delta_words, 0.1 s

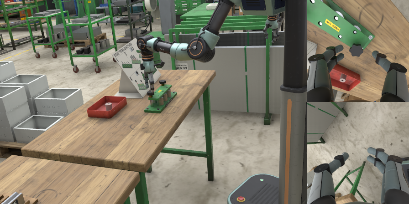R 734 570 2393, 5 94 34, 52 27 -81, 45, tips 0 -31 145, 12 31 146, -12 30 147. L -78 600 1723, -1 100 0, 18 0 -98, 69, tips 0 44 146, 12 -43 147, -12 -42 147. Base. Camera 722, -4 37 93, 99 11 0

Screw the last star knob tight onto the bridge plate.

R right 0 open 1t500499500i500500500m500500500 L right 29 up 27 near 25 tipaway 1 cw 1 tipleft 5 open 1t500500500i500499500m500499500 B500500500
